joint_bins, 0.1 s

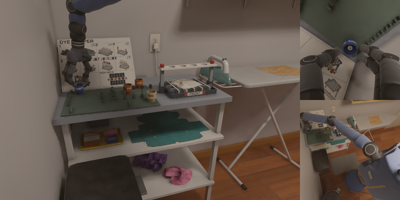R joints 57 71 -72 34 -63 1 19, 591 -1109 83, 11 -16 -98, 83 55 0, 52, tips 0 -38 177, 15 36 178, -15 37 178. Torso joints 923. Base. Camera 619 -34 402, -34 -86 -39, -93 37 0

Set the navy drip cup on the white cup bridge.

127 128 128 128 129 129 128 88 128 128 128 128 128 128 128 128 128 128 128 128 128
